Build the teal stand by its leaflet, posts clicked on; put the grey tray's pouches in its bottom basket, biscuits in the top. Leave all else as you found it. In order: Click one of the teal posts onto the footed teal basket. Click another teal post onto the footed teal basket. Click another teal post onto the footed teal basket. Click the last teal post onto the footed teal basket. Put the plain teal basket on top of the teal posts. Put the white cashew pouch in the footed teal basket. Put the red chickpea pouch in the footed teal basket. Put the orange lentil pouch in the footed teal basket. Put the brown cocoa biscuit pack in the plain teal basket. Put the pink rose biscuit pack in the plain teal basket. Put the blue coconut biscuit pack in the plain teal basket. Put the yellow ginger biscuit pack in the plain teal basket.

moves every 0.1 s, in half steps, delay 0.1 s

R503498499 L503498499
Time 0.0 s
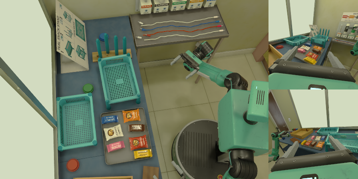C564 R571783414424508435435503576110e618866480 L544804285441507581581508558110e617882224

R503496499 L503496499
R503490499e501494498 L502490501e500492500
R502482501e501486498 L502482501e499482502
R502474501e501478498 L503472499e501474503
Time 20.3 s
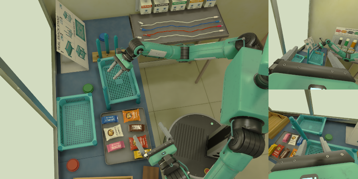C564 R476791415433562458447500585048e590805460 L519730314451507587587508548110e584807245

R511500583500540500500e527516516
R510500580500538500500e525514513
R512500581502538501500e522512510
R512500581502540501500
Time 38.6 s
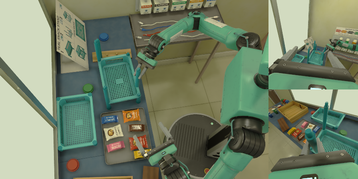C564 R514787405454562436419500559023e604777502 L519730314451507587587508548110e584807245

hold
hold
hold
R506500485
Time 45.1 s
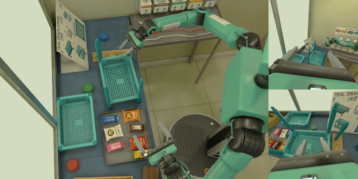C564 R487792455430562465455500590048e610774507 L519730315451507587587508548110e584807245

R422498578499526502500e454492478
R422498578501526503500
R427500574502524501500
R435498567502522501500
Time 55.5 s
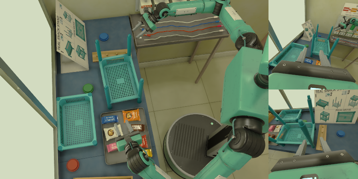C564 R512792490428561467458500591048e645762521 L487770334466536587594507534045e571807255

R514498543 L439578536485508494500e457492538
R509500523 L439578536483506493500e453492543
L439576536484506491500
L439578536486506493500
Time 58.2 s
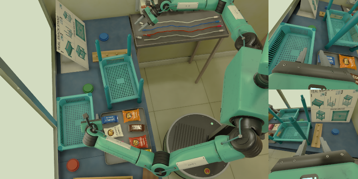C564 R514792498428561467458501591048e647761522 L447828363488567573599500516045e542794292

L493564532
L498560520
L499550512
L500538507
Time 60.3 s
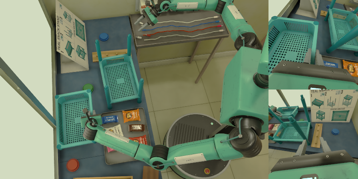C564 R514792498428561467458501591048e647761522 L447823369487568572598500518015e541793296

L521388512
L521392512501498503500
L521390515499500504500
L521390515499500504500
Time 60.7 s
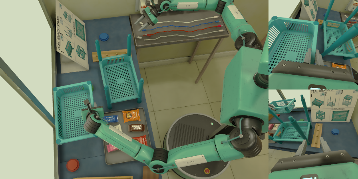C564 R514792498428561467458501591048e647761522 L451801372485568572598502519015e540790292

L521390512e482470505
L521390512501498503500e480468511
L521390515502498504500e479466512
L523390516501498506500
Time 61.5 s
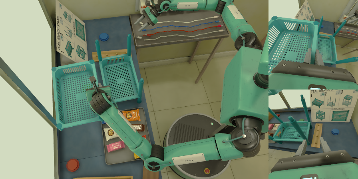C564 R514792498428561467458501591048e647761522 L463760382480567571597505523015e533777295

L554484542501500503500
L540494530
L521498512
hold
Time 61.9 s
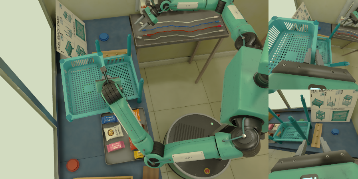C564 R514792498428561467458501591048e647761522 L471758390479567571597506523015e533779298

hold
hold
hold
L514498515501500503500
L529498535
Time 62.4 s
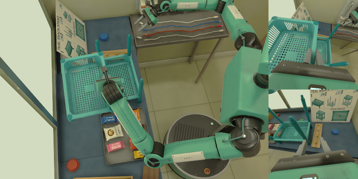C564 R514792498428561467458501591048e647761522 L471758390479567571597506523015e533780298

L547498559
L558498574501500503500e503508548
L566498584499500504500e506510558
L571498588e507508561
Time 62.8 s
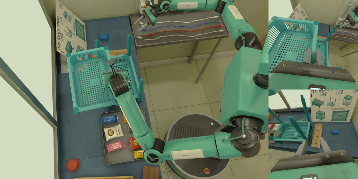C564 R514792498428561467458501591048e647761522 L481759403478567571597507523015e534782307

L571498588e506502562
L569500586e507500563
L568500588e510498567
L568504585501500503500e512500567
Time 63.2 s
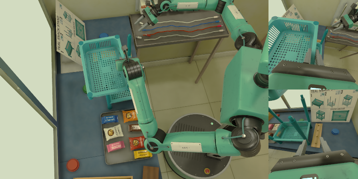C564 R514792498428561467458501591048e647761522 L495759423477567571597508523015e536782320

L562522576e517510556
L550540561e522520539
L533552540e523528523
L520550521
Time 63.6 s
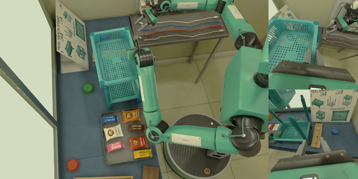C564 R514792498428561467458501591048e647761522 L507765438477567571597509523015e540786329

L512542508
L504530501
L502522497499500502500
L501520496
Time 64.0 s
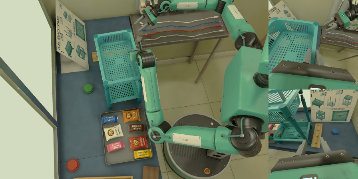C564 R514792498428561467458501591048e647761522 L508774441477567571597509523015e543790328

L501520496
L501520496
L501514496
hold
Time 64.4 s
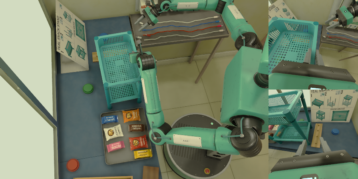C564 R514792498428561467458501591048e647761522 L508778440477567571597509523015e544792326

hold
hold
R517508492 L501496498500498500530
R534522489 L501492498
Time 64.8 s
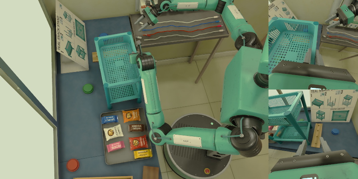C564 R514792498428561467458501591048e648761522 L508779440477567571597509523017e544792327

R553538486 L504492498500500500500
R566548482 L505492496
R572554479 L503480492
R570552480 L504460488
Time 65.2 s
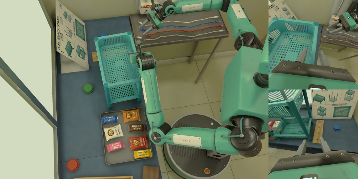C564 R527802495428561467459501591048e659756523 L508777440477567571597509523045e543791327

R555542484 L503436478
R537526489 L501422467e480468501
R520512492 L494428442e480474484
R508502496 L486444418e481484460
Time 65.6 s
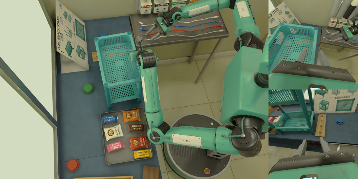C564 R536809493428561467459501591048e665752523 L508764435477567571597509523045e539786325

L479454403e483488444
L477458399e483488440
L478462402e485488441
L479460403e488488440
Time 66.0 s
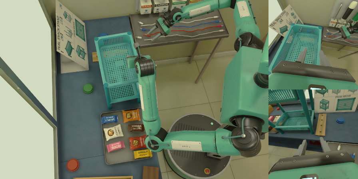C564 R536809493428561467458501591048e665752523 L504755416477567571597509523045e536784312

L480462409e490486447
L483466415e492486451
L485476434e494490462
L490482454e497492476
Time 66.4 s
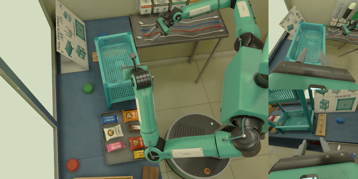C564 R536809493428561467458501591048e665752523 L499747396477567571597509523045e534781302

L497490476
hold
hold
hold
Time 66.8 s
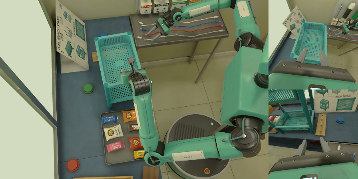C564 R536809493428561467459501591048e665751523 L498746394477567571597509523045e534781300

B500500501
B496499508
B490496522
B482493538
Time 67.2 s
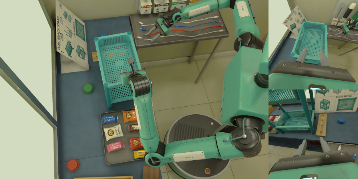C564 R533809488430562464455501589048e662751524 L499746388474567570596508527045e538781297

B476490551
B471488562
B468486570
B467486572
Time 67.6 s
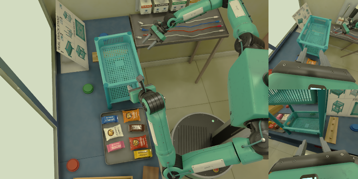C564 R526809469436561453441501581048e646751525 L509746364463567565590509542045e562781280

B468486571
B470487567
B473489559
B478491548
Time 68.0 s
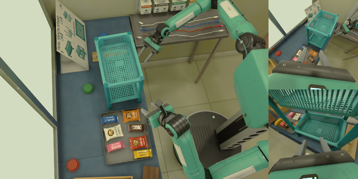C564 R521809442448561441425501567048e628752522 L526746337450567556579509560045e593781266

B485494532
B492497517
hold
hold
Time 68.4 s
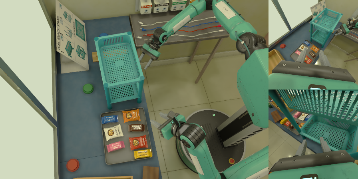C564 R520809437450561439423501563048e622752521 L530746332448567553577509564045e604781263

hold
hold
hold
hold
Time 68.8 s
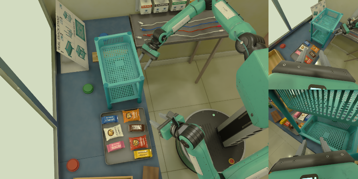C564 R520809437450561439423501563048e623751521 L530746331448567553577509564045e603781263

hold
hold
R520498502
R543496505
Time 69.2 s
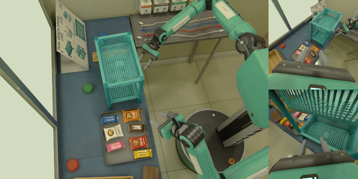C564 R521809437450561439423501563048e623750521 L530746331448567553577509564045e603781263

R569496509
R587498511
R597498514
R602498514
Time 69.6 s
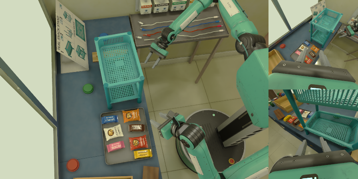C564 R538809440450561439423500564048e632734525 L530746332448567553577509564045e603781263

R605498517
R604500515
R599498515
R590498514
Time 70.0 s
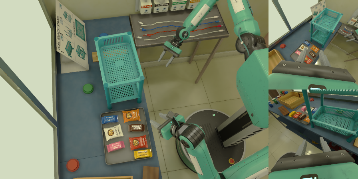C564 R559809443450561439423500564048e644721526 L530746331448567554577509564045e603781263

R570500512
R551502506
R528500502
hold
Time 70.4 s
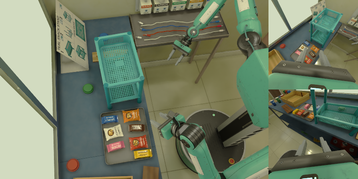C564 R570809445450561439423500564048e655720527 L530746332448567553577509564045e603781263

hold
hold
hold
R502498497
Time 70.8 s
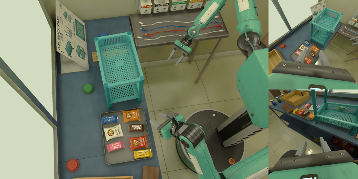C564 R570809445450561439423501563048e655720527 L530746332448567553577509564045e603781263

R496500492501500503500
R487500484499500504500
R479500478497500508500
R472500471498500511500
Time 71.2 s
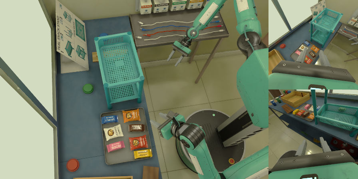C564 R567809442448559438423499563048e651722527 L530746331448567553577509564045e603781263

R466500462496500512500
R461502454495500514500
R454502447494500515500
R453502441494502515500
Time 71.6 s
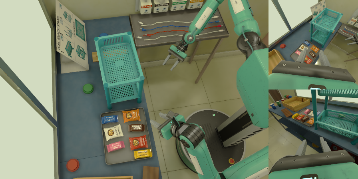C564 R557810432443551436423493563048e640729526 L530746332448567553577509564045e603781263

R452502435493504517500
R449502429493506517500
R450500422493508517500
R452502421491512516500
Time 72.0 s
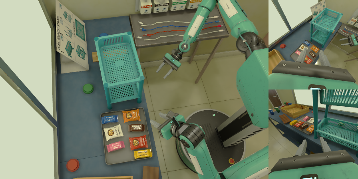C564 R547811419435542436426488567048e626744523 L530746332448567553577509564045e603781263

R453502419491514516500 L504498498
R459506418491516513500
R463506419492516509500e444600447
R470508421493518507500e453606441
